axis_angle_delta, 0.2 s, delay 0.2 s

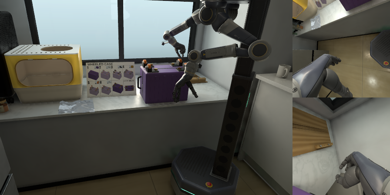R 454 -429 985, -49 14 -86, -28 -96 1, 10, tips 15 29 123, 16 63 124, 7 44 73, -10 40 65, -21 40 59. L 128 305 925, -44 26 -86, -90 -4 44, 96, tips 15 12 123, 21 -106 124, 4 -106 125, -13 -107 122, -28 -104 102. Base. Camera -195 1326 1392, 45 -79 -41, -86 -51 3

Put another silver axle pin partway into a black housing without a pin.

right position: 1.0 -8.6 -3.5; rotation: 0.01 0.14 0.99 24.2; gripper: 1.7; thumb: -0.1 -0.4 0.1; index: -0.1 0.6 0.2; middle: -0.1 0.0 0.1; ring: 0.0 0.1 0.1; little: 0.0 -0.1 0.1
left position: 0.0 0.0 0.0
base: 0.0 0.0 0.0
